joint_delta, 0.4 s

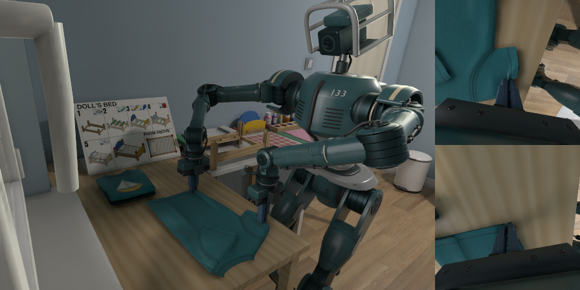R joints 81 48 -101 97 -99 73 -39, 464 -236 795, 0 0 -100, -100 -1 0, 4. L joints 91 19 -115 106 -96 66 -2, 377 39 796, 0 0 -100, -100 0 0, 3. Torso joints 355. Base. Camera 952 547 1312, -56 -75 -35, -81 59 5

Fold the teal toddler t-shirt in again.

R507496506489522519487502 L523508520504530522485499 B500500500
